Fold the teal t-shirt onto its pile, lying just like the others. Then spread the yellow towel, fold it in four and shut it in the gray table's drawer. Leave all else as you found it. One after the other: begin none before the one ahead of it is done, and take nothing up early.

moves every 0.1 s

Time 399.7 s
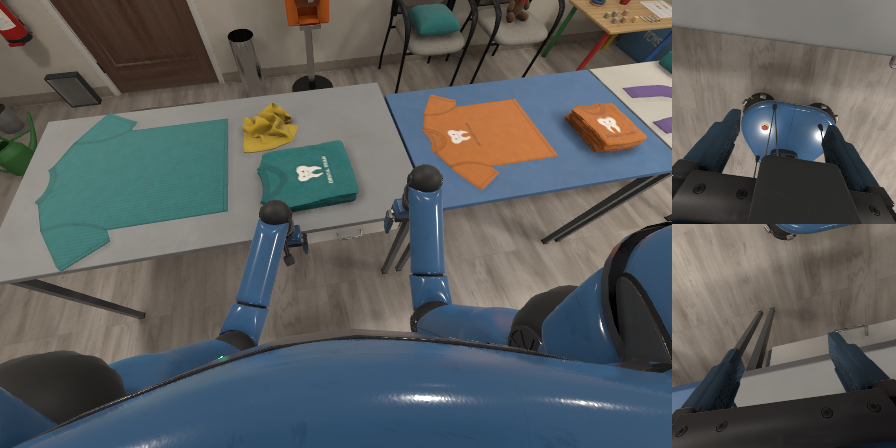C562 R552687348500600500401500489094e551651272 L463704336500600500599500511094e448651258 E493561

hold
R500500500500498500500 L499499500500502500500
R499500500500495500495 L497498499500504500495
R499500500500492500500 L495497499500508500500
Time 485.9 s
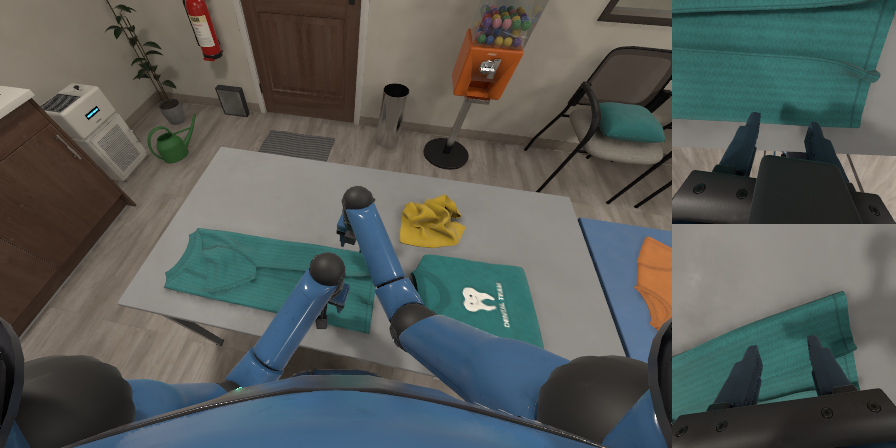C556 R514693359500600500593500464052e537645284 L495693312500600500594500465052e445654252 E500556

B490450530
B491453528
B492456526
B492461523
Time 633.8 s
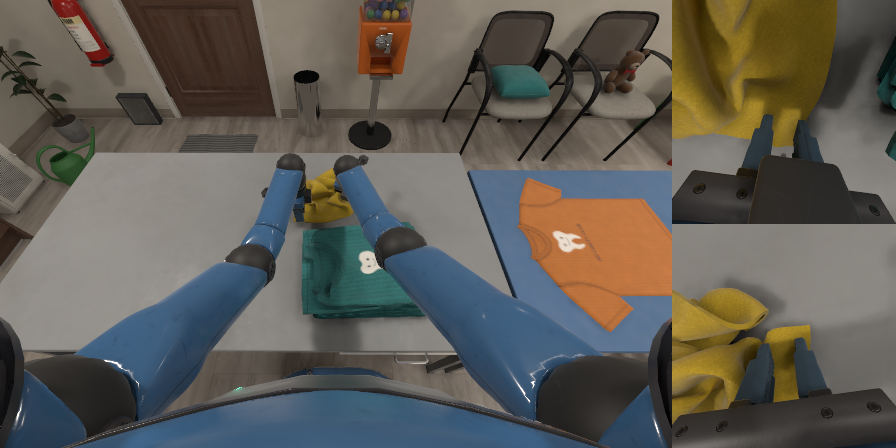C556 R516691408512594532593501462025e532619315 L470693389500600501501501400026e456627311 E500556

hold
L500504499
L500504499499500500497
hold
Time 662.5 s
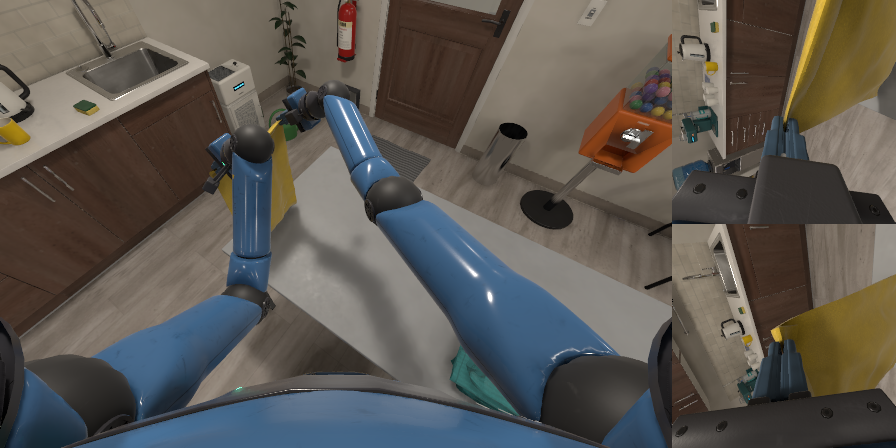C556 R460626428433558546547582467004e526596325 L426626378439567543555574461004e453640294 E500556

R515519490498500497500 L515519490498499497500
R519517487497500496500 L518516488498500497500
R521514485497500496500 L520514485
R521513485498500496500 L522513484499500498500
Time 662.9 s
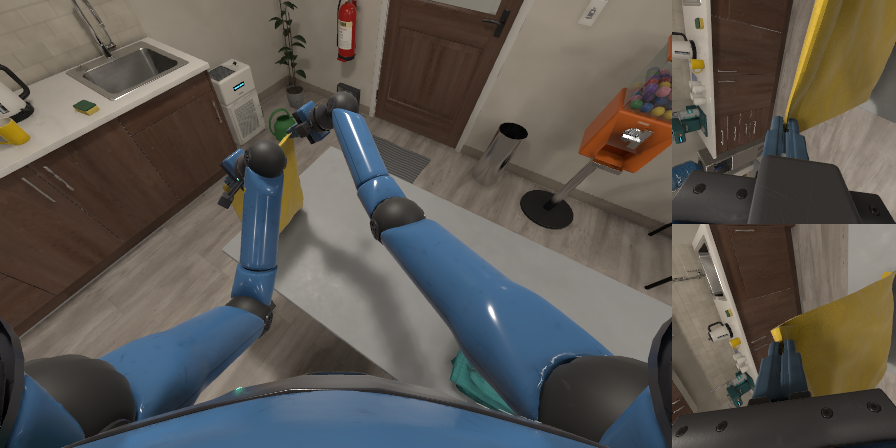C556 R468634423436563544551578464004e529607321 L433634373441570541557572460004e455643288 E500556

R520513485498500496500 L521513485498500497500
R520514486497500496500 L520515486498500497500
R520516486497500496500 L520516487498500497500
R519517487497499495500 L519517487498499497500
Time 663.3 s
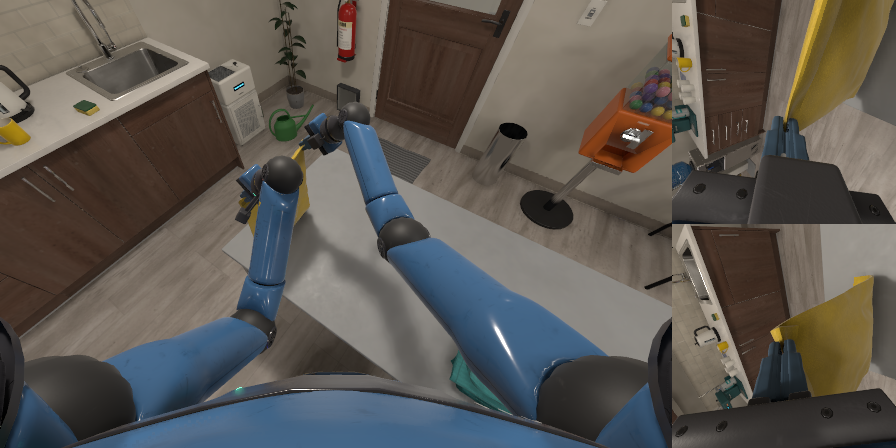C556 R477640417440568542556573461004e533616316 L442640367444573539560568458004e457646283 E500556

R519517487496499495500 L519517486498499497500
R519517487496500495500 L519517486498500496500
R520518486497500495500 L519517486498500496500
R519517486497500495500 L520517486497500496500
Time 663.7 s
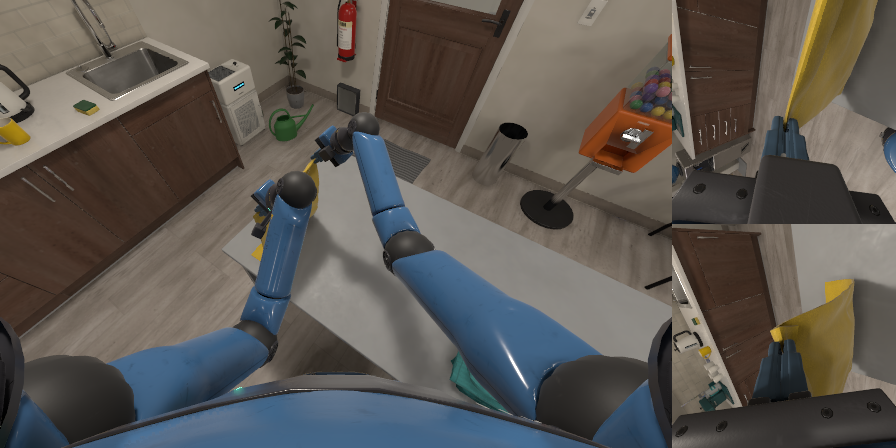C556 R486648411445574538561567458003e537622312 L451648360447577537563564457004e458648277 E500556

R519517486496500495500 L520517486497500497500
R519517487496500495500 L519517487498500497500
R519517488497500495500 L519518487498500496500
R519519487496500494500 L519519487497500495500
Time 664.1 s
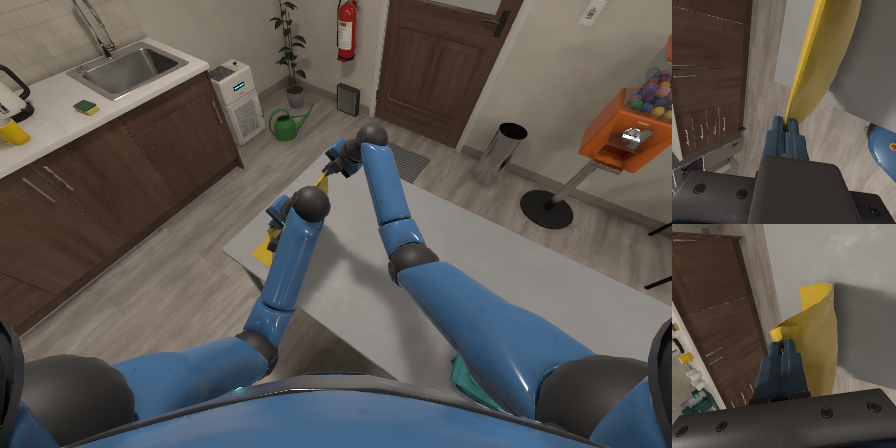C556 R494656405451580534566560454003e539627308 L460656354451580534566560454004e458650273 E500556

R518520487496500493500 L518520488496500494500
R518520488496500493500 L517522488496500493500
R518521487495500493500 L518522488496501492500
R518521487495500494500 L518521488495501492500
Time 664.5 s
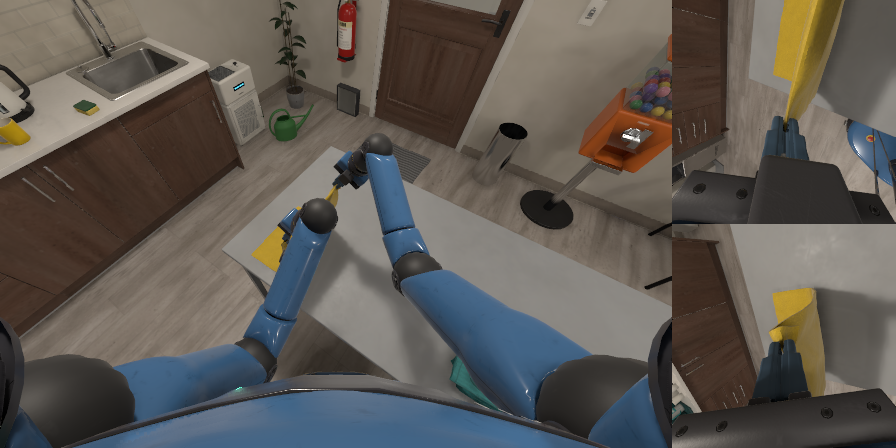C556 R502665399459587528571550450003e541631305 L468666349459587529571550451004e458651269 E500556

R518520488495500493500 L518520487495500493500
R518520488495500493500 L518519487495500493500
R518520487495500493500 L519519487495500493500
R518520487496500493500 L518519487495499493500
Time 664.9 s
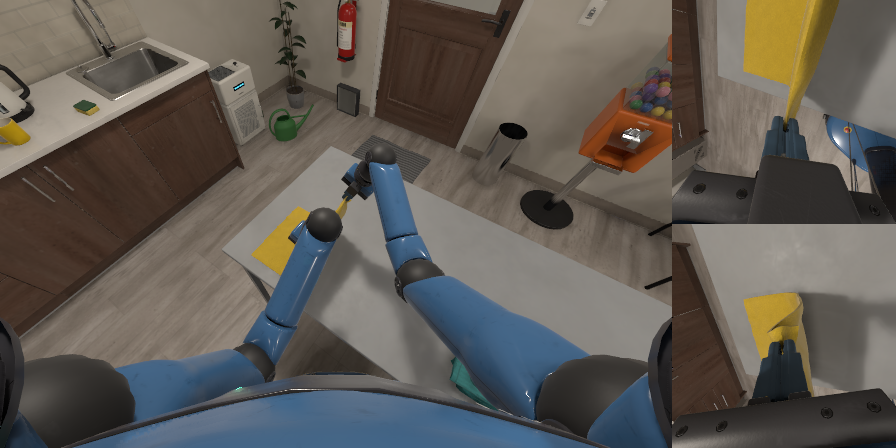C556 R511675393468592522576539447003e543633303 L476675343468592522576539447004e457651266 E500556

R518521487496500493500 L518520487495500493500
R518521488495500494500 L518521487495500494500
R518520488495500494500 L518520488496500494500
R518520488496500494500 L517520488496500494500
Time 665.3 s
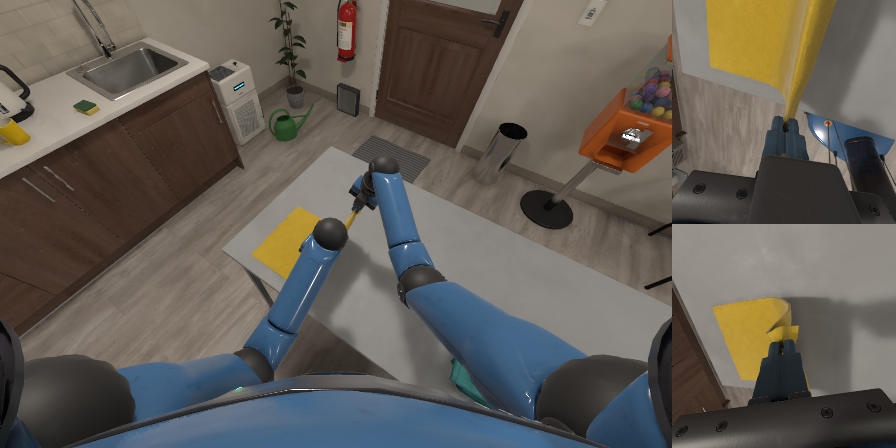C556 R519684388477596515579528445003e544635300 L484684338477596516579528445004e457652264 E500556

R517521488497500494500 L517520488496500494500
R517520488496500494500 L517521488496500494500
R517520487496500494500 L517520488496500494500
R517520488496500494500 L517520488496500494500
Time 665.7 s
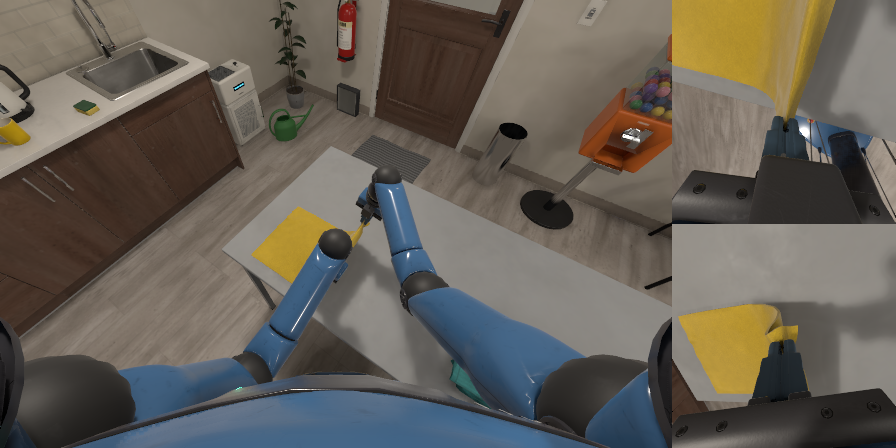C556 R526693382486598510581517444003e546637297 L491693332485598510581518444004e456652262 E500556

R517521488496500494500 L518520488497500494500
R517521488496500495500 L518520488497500494500
R517520488497500495500 L517521488496500494500
R517521489498500496500 L516521489497500496500
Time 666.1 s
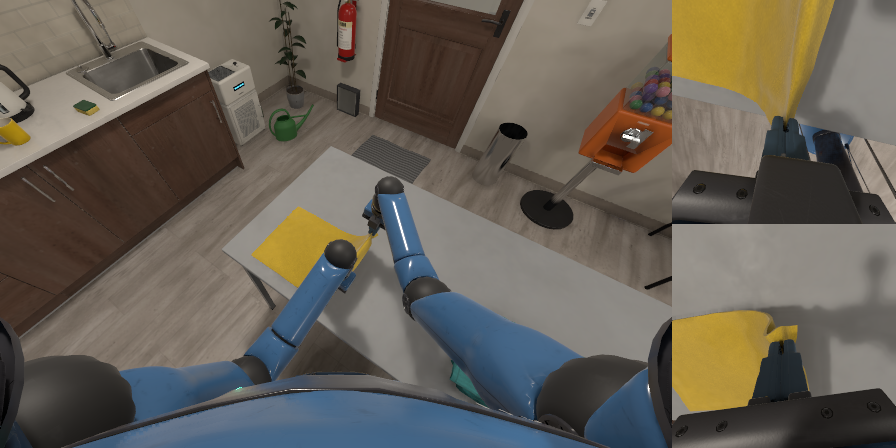C556 R534703377493600504582508443003e547639295 L499703327493600504582508443004e456653260 E500556

R516521490499500497500 L515521489498500497500
R515521489499500498500 L515521489
R515522489499500498500 L515522489499500498500
R515521490499500498500 L515521490499500497500
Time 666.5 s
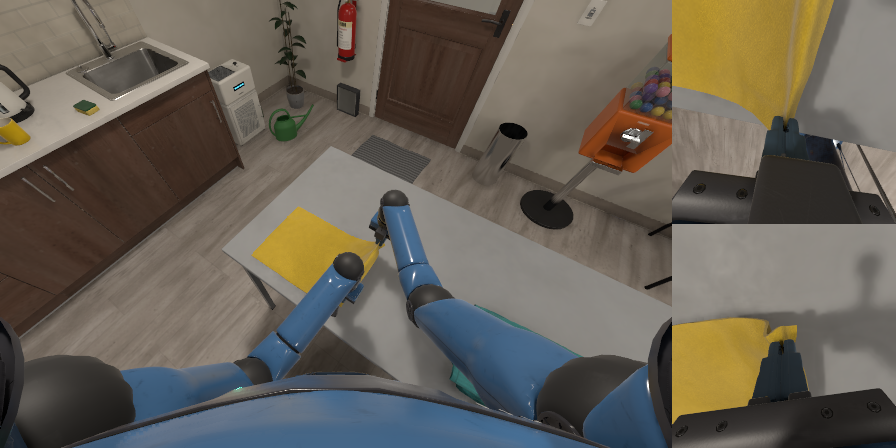C556 R541713372497600502582504443003e549641292 L506713322496600502582504443004e457653260 E500556

R514521490498500498500 L515521490499500497500
R513520490 L513520490499500498500
R513517492499500498500 L512517491499500498500
R510513493 L509513494
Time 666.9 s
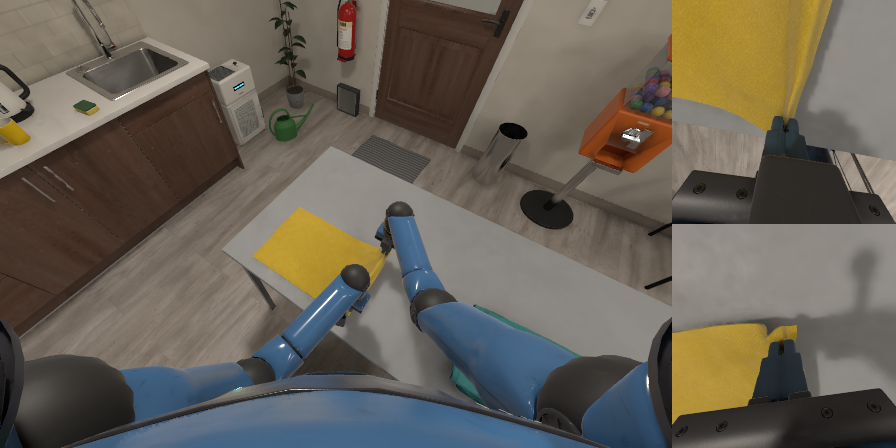C556 R547722368499600500582501443003e551642291 L512722318499600501582501443004e458653260 E500556

R506509496 L507509495499500499500
R503505497 L504504497
hold
R500499500
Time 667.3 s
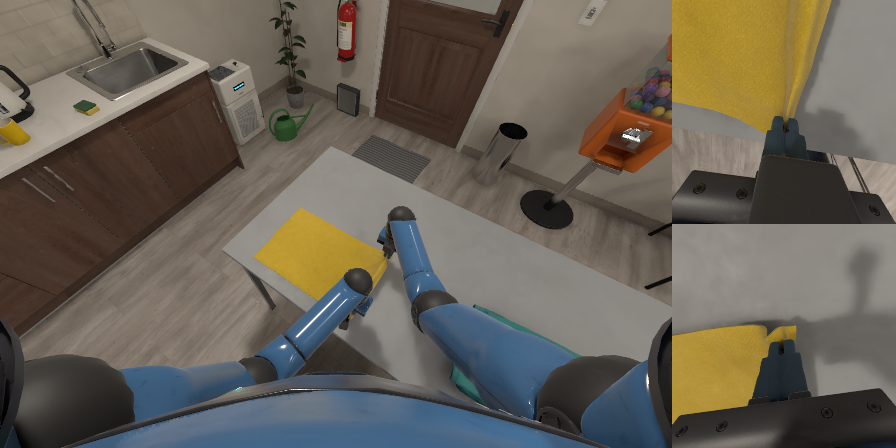C556 R549725367500600500582501443003e551642290 L514724317500600500582500443004e459652260 E500556

hold
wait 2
R501501499 L501502499
R502504499 L502504499
R502506498 L502505499
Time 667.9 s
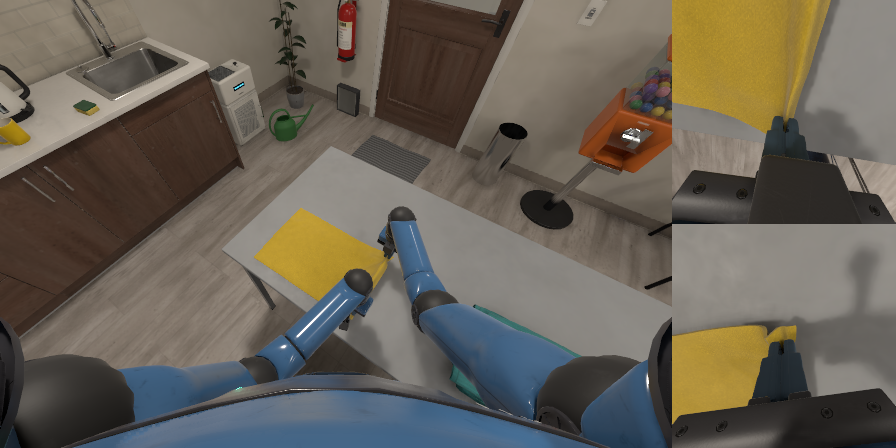C556 R549725367500600500582501443003e552642290 L514725317500600500582500443004e459652260 E500556

R503507498 L503507498
R504509497 L504509497
R504509497 L504509497
R504509496 L504510497
